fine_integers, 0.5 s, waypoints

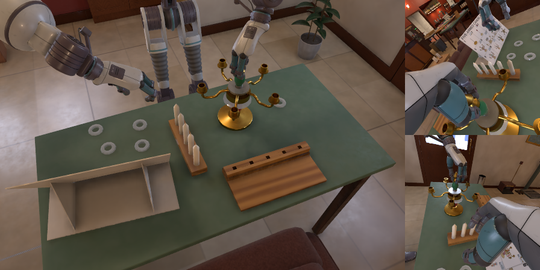R 535 -264 264, -29 17 -94, 50 87 1, 53, tips 22 21 153, 34 94 155, 9 95 155. L 527 103 250, 1 1 -100, -71 71 0, 17, tips 23 -37 153, 35 -74 155, 10 -73 154. Base. Camera 1267 -291 941, -58 20 -79, 32 95 0
53509,-26359,26433,-7227,-27170,-1317,5331,2173,2073,15331,3405,9430,15499,920,9460,15476,52720,10275,25005,-11987,28900,93,1655,2301,-3678,15286,3473,-7407,15523,996,-7337,15447,0,0,0

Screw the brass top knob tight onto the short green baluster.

53427,-26355,26397,-7224,-27164,-1302,5385,2190,2023,15332,3409,9434,15497,916,9534,15471,52720,10420,25103,-5058,30994,14,181,2553,-6988,14004,3072,-5402,14722,808,-5688,14623,-5,9,5
